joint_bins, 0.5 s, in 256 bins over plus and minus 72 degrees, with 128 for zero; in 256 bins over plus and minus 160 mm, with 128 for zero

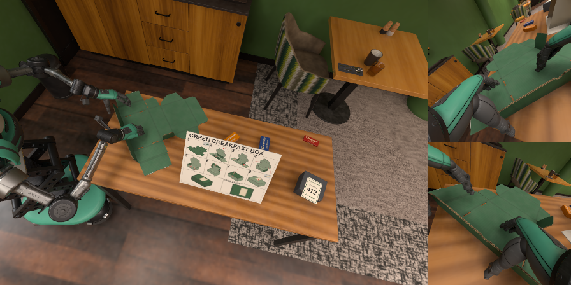R joints 44 45 -32 111 53 -69 33, 554 -145 35, -7 29 -95, 98 21 -1, 96, tips 15 -12 123, 21 104 125, 4 106 125, -13 107 122, -28 104 102. L joints 69 37 -65 114 29 -72 66, 563 22 62, 15 -20 -97, -98 11 -18, 96, tips 15 12 123, 21 -106 124, 4 -106 125, -13 -107 122, -28 -104 102. Torso joints 169. Base. Camera 566 -849 1065, 31 38 -87, 86 -51 9

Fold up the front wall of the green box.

125 127 127 126 126 132 127 255 127 128 128 128 128 128 128 128 128 128 128 128 128 128 128 125 132 129 128 128 133 126 255 128 128 128 128 128 128 128 128 128 128 128 128 128 128 128 128 128 128 128
